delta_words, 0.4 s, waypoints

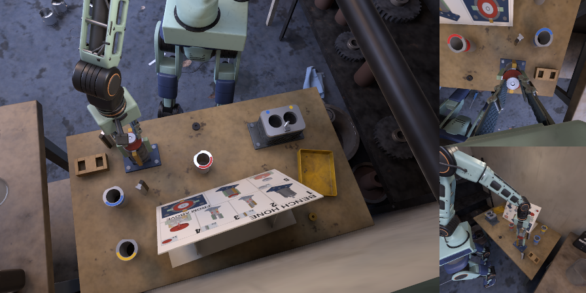R -199 768 306, 0 100 -1, -81 -1 -59, 31. Base. Camera 1765, 7 94 35, 100 -7 0

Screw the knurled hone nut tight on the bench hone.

R down 1 cw 49 tipright 1 close 5 B500500500
